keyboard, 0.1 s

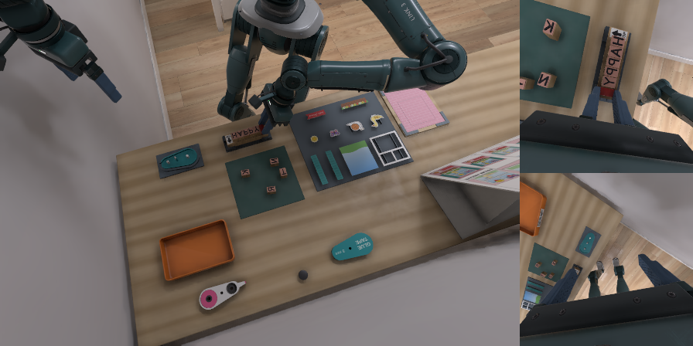R -364 428 370, 0 100 0, -87 0 50, 110. L -17 689 420, -37 92 -11, -30 0 96, 23. Base. Camera 1532, -4 93 36, 100 4 0

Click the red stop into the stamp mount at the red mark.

L> r2 x9
